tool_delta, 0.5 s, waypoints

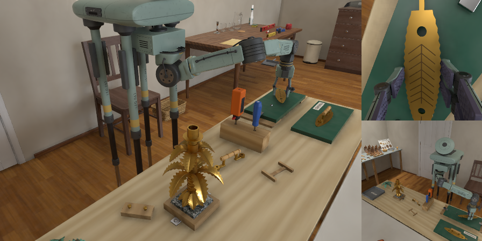R 537 546 1302, 0 100 0, 97 0 -26, 53. Base. Camera 1367, 0 48 88, 100 1 0

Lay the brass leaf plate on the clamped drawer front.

R449485498500500549484
